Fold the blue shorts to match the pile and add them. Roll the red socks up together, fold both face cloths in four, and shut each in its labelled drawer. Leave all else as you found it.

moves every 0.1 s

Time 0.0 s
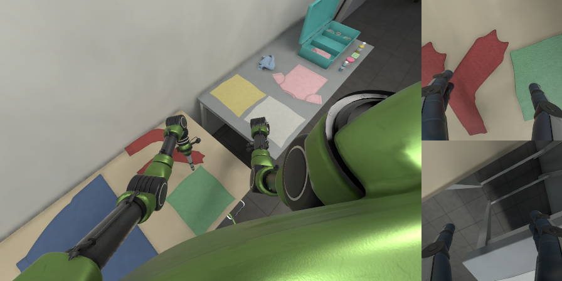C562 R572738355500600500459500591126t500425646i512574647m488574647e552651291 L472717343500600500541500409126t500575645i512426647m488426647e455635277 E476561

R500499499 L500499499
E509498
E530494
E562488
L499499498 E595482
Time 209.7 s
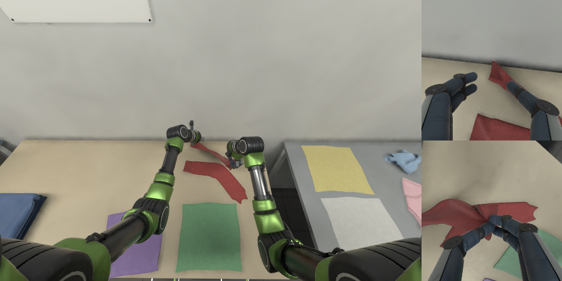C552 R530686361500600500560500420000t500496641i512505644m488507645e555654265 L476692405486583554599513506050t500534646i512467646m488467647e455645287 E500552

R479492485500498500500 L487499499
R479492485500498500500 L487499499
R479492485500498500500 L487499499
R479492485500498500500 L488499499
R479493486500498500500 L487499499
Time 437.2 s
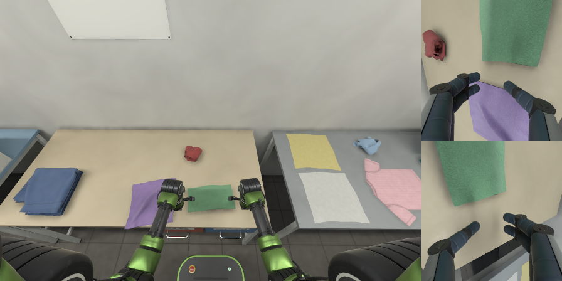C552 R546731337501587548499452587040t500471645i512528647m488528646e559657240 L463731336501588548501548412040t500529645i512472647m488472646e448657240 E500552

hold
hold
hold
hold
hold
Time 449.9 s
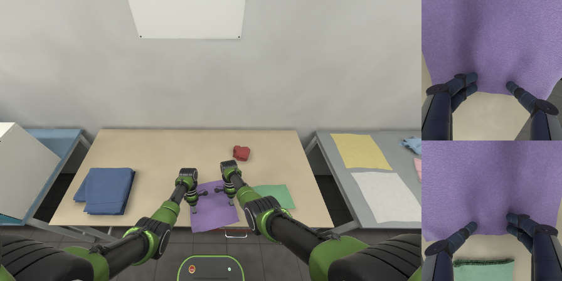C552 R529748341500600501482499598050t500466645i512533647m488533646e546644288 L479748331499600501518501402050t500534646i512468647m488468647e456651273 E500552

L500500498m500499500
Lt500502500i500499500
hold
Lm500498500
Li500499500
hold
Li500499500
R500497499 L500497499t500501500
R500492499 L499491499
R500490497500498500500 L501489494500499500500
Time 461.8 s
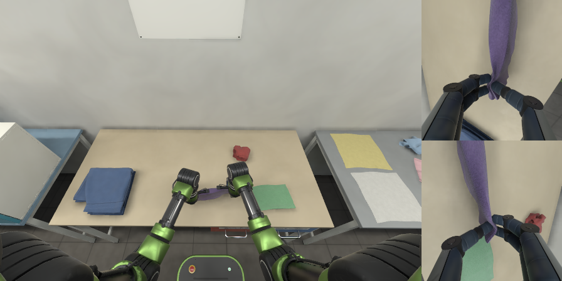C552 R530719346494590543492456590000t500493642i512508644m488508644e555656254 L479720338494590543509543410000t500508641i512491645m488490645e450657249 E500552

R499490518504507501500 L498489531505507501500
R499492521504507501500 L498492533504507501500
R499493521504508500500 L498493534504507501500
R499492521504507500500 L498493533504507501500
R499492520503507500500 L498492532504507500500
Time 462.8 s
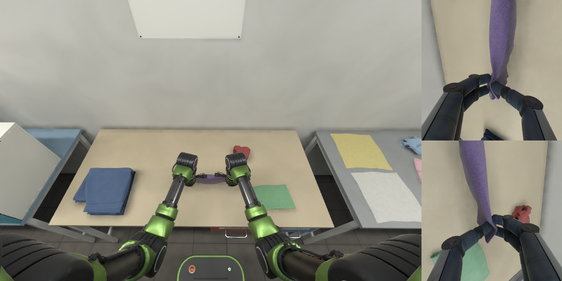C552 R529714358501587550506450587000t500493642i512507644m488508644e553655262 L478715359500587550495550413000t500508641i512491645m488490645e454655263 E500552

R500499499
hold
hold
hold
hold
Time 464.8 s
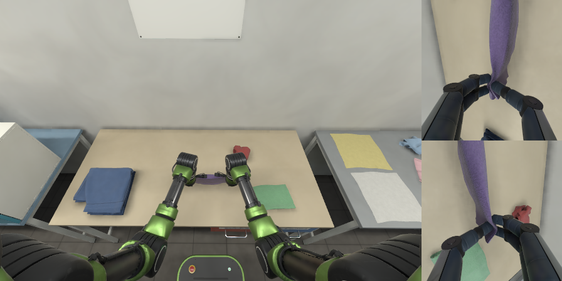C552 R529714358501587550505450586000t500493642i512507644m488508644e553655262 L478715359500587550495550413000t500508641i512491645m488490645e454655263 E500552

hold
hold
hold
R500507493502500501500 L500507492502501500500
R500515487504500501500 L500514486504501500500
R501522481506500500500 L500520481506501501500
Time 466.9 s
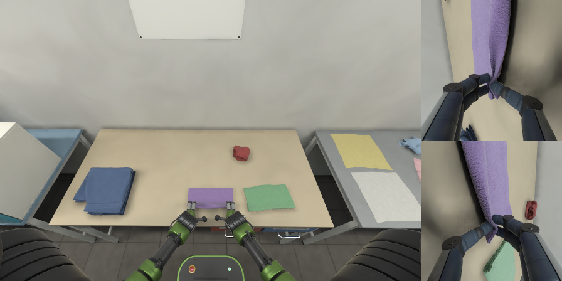C552 R529745327501562578506422562000t500494642i512508644m488508644e567656228 L478745327501562579494578438000t500507641i512490645m488490646e440656229 E500552

R500503495
hold
hold
hold
R500498499 L499498498i500520490m500520490
R501497498500500499500t500513493i500489495m500488495 Lt500488494i500514493m500514493
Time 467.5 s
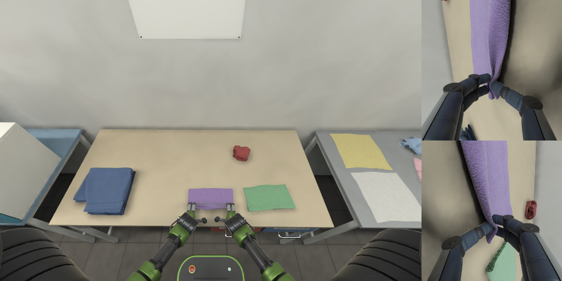C552 R529745326500561579506421561000t500494642i512508644m488508644e567655227 L478745326501562579494579438000t500507641i512490646m488490646e439656228 E500552

Rt500494501i500506500m500505500 L500497498t500506502i500497499m500497499
R501497498t500482504i500516502m500515502 L500497498t500518505i500486501m500487501
R500497499t500480504i500518502m500517502 Lt500520505i500485501m500485501
R500497499t500484503m500514502 L499497499t500516503i500487501
R500497499t500494501i500506501m500506501 Lt500506500i500495500m500495500
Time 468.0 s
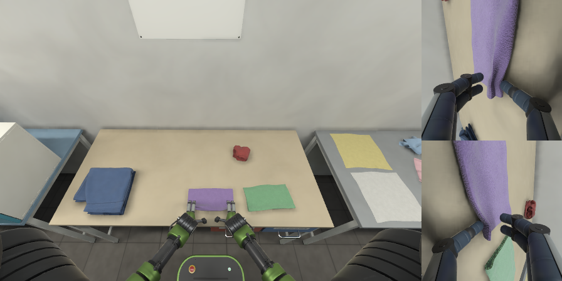C552 R530744326501561579506421561032t500475646i512524646m488524646e568655226 L477744326501562579494579438032t500525646i512476647m488476646e439655227 E500552

R501498498t500498500 L499497498t500502500i500498500m500498500
R502498494 L498498494
R504498489 L496498489
R506498485 L494498486
R507498484 L493498484
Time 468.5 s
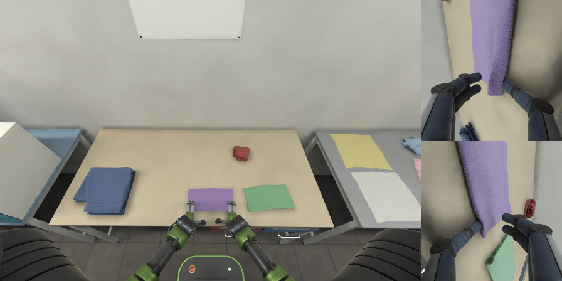C552 R530744323501561579506421561036t500473646i512526647m488526647e569655224 L476744324501562579494579438036t500528646i512474646m488474646e437655225 E500552

R507497484 L493498484
R507496484t500498500i500502500m500502500 L493496484t500502500i500498500m500498500
R509488487498499500500 L490489487499500500500
R513479490496499500500 L488479491497500500500t500501500i500498500m500498500
R515472493494500500500 L485472493495500500500
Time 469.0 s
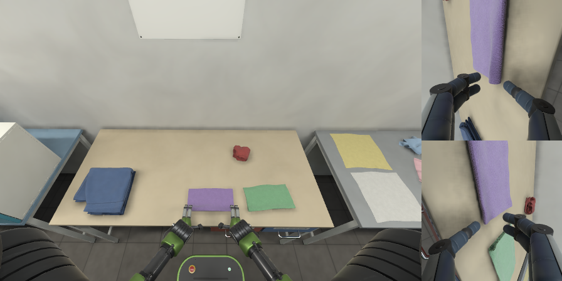C552 R534740317500563578505422563039t500471646i512528647m488527647e572653218 L473741318501563578494578438039t500529646i512473647m488473646e434653219 E500552

R517469494494500500500 L484468494494499500500
R517468495494500500500 L483467494494499500500
R516469495494500500500 L484469495494500500500
R511477497 L488478496
L493487498
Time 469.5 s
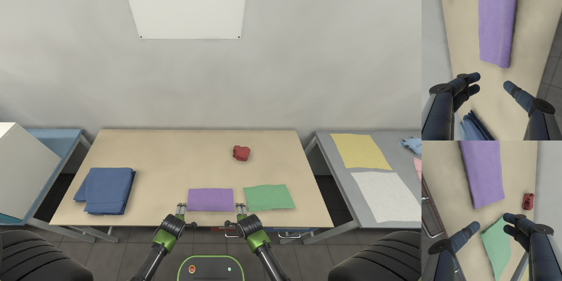C552 R540730316500569573505427569040t500471646i512528647m488528647e571651211 L467730316501568573494573432040t500529646i512472647m488472646e435651212 E500552

hold
R501498500 L499498500
hold
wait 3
L500500501
hold
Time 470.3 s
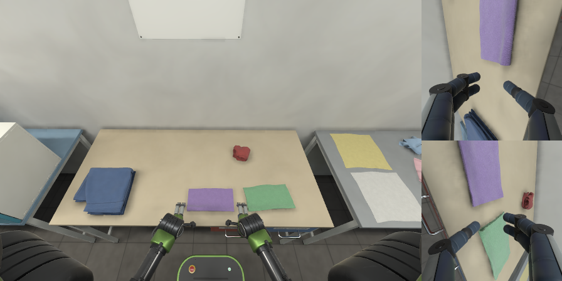C552 R541727315500570572505428569040t500471646i512528647m488528647e571651210 L466727316501569572494572431040t500529646i512472647m488472646e435651211 E500552

hold
hold
L500500500
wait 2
B499497500
B494488500
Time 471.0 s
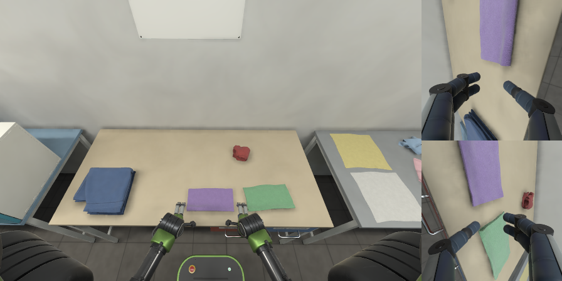C552 R541727315500570572505428569040t500471646i512528647m488528647e571651210 L466728316501569572494572431040t500529646i512472647m488472646e436651211 E500552

B488476500
B482465500
B478455499
B475448499
B473445499
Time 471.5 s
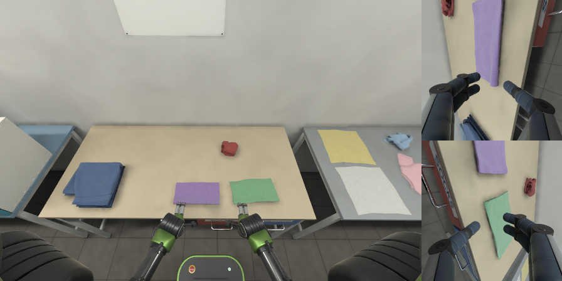C552 R541727315500570572506428569040t500471646i512528647m488528647e568650212 L466727316501569572494572431040t500529646i512472647m488472646e432651213 E500552

B473445499
B475448499
B478455500
B482464500
B487475500
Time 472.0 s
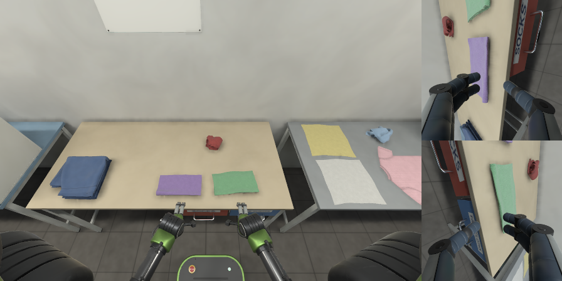C552 R540727316500569572506428569040t500471646i512528647m488528647e567651212 L465727316501569572494572431040t500529646i512472647m488472646e432651213 E500552

B494487500
hold
hold
hold
hold
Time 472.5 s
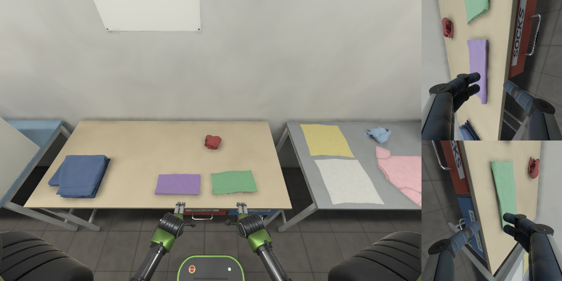C552 R541727315500570572505428570040t500471646i512528647m488528647e572651210 L466728316501569572494572431040t500529646i512472647m488472646e436651211 E500552

hold
hold
R501502499 L501502499
R500509500e500509500 L500510500e500509500
R499518501e500518500 L499519500e500518500
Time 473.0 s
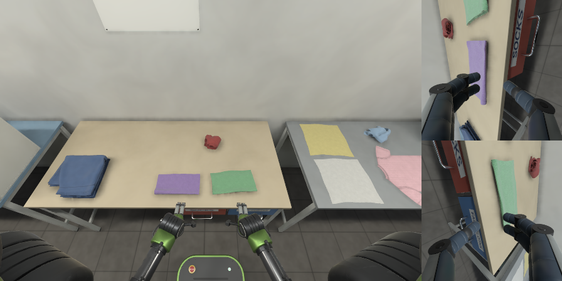C552 R541728315500570572505428569040t500471646i512528647m488528647e570650211 L466728316501569572494572431040t500529646i512472647m488472646e435650212 E500552

R499524501e500525500 L499524500e500525500
R499523500e500525500 L500522500e500525499
R500516499e500518499 L500515500e500518499
hold
L500503499
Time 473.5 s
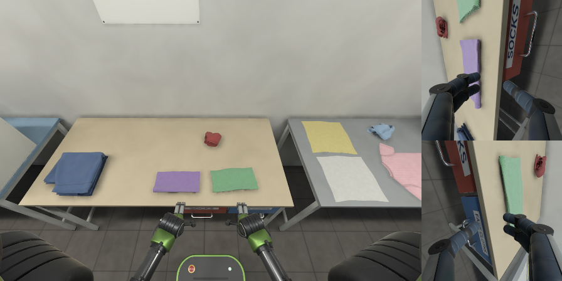C552 R541727315500570572505428569040t500471646i512528647m488528647e571651210 L466727316501569572494572431040t500529646i512472647m488472646e435651212 E500552

R500501500
hold
hold
hold
R512514493500499498500t500502500i500498500m500498500
R524529486499498495500t500504499i500497499m500497499
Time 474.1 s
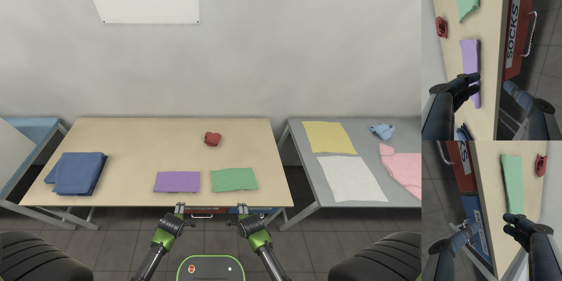C552 R542729315501570572504428570038t500472646i512527647m488527647e571651210 L466728316501569572494572431040t500529646i512472647m488472646e435651211 E500552

R534541479498497493500t500501500i500499500m500499500
R536545478498497492500
R533544484499498493500
R528542491
R523540497500500496500i500499500
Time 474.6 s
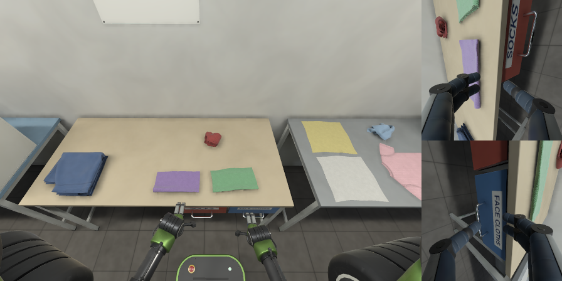C552 R555747309504570571496429571037t500472646i512527647m488526647e565650208 L466728316501569572494572431040t500529646i512472647m488472646e435651212 E500552

R521540499500500496500
R520540500500500496500
R519538500
R514527500499500498500
R508515500
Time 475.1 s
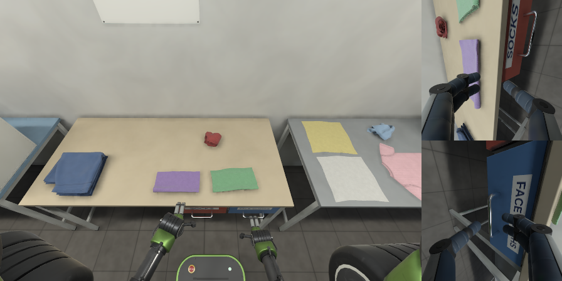C552 R562760309507570571493429570036t500472646i512526647m488526647e559653216 L466728316501569572494572431040t500529646i512472647m488472646e435651211 E500552

hold
hold
R501500499
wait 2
R500504503503500499500t500504500i500495500m500495500
R500509506505500499500t500505500
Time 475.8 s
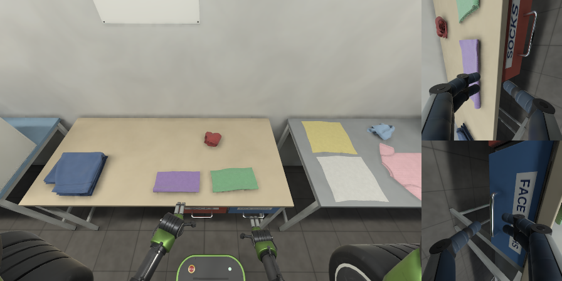C552 R563762309507570571493430571035t500473646i512525647m488525647e559654217 L466728316501569572494572431040t500529646i512472647m488472646e435651212 E500552

R500513509507500499500t500504499i500497499m500497499
R501514509507500500500t500512496i500491497m500490497
R501514510507500500500t500504499i500497499m500497499
R501514509507499499500t500507498i500494499m500494499
R500512511t500495502i500504501m500504501
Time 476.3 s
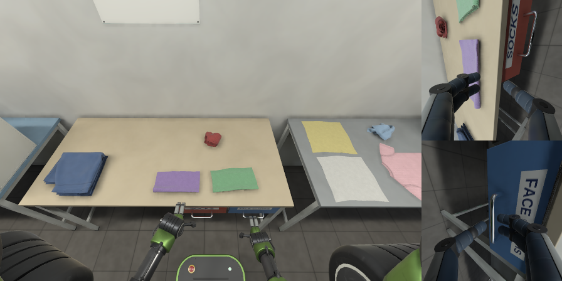C552 R564767313508563577492423563017t500483644i512517645m488517645e559655223 L466728316501569572494572431040t500529646i512472647m488472646e435651212 E500552

R500511512
R500510513501500500500i500504501m500504501
R500510513i500502501
R500510513
R500510512
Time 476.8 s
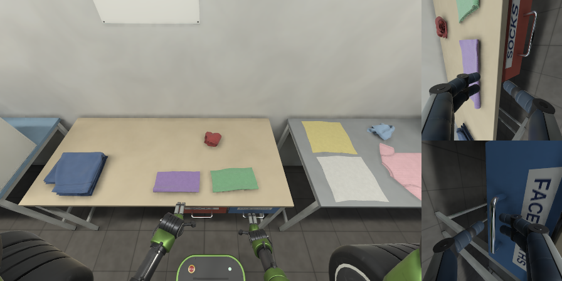C552 R564772318508561579491422561026t500478645i512521646m488521646e559656231 L466728316501569572494572431040t500529646i512472647m488472646e435651211 E500552

R500507509
hold
hold
R500500500
hold
hold
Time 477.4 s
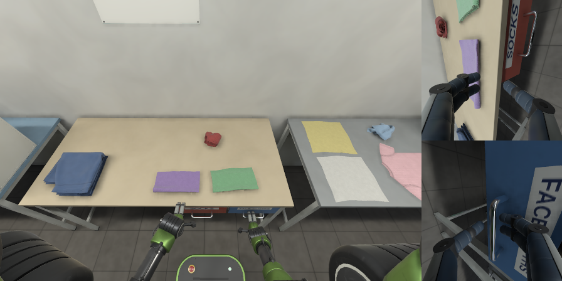C552 R564774320508561579491422562026t500478645i512521647m488521646e559657235 L466728316501569572494572431040t500529646i512472647m488472646e435651211 E500552

hold
hold
R499500500
hold
hold
R500500500
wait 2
Rt500504500i500496500m500497500
Ri500495500m500496500
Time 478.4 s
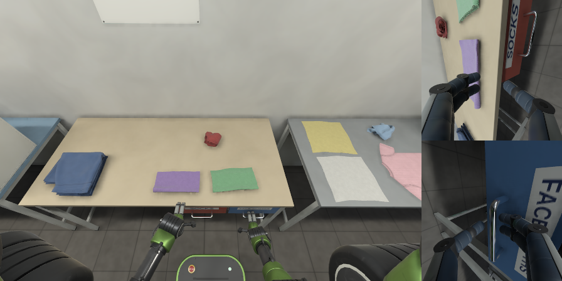C552 R564774320508561579491422562023t500480645i512520647m488520646e559657235 L466728316501569572494572431040t500529646i512472647m488472646e435651211 E500552

Rt500504500
Rt500503499i500497499
Rt500510497i500493498m500493498
Rt500502500i500498500m500499500
Rt500506498i500494499m500495499
